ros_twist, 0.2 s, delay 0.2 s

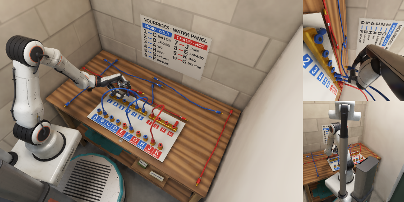R 508 -291 138, -22 -82 -52, 95 -31 9, 1, tips 24 49 156, 26 80 157, 9 64 89, -15 61 79, -31 59 72. Base. Camera -221 -623 1124, 58 14 -80, 24 -97 0

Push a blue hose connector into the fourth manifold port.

twist: {linear: {x: -0.008, y: -0.015, z: -0.023}, angular: {x: -0.02, y: 0.03, z: 0.01}}
gripper: {position: 0.000}
thumb: {thumb_x: 0.000, thumb_y: 0.000, thumb_z: 0.000}
index: {index_x: -0.005, index_y: 0.000, index_z: 0.005}
middle: {middle_x: 0.000, middle_y: 0.000, middle_z: 0.000}
ring: {ring_x: 0.000, ring_y: 0.000, ring_z: 0.000}
little: {little_x: 0.000, little_y: 0.000, little_z: 0.000}
cmd_vel: {linear: {x: 0.000, y: 0.000}, angular: {z: 0.00}}
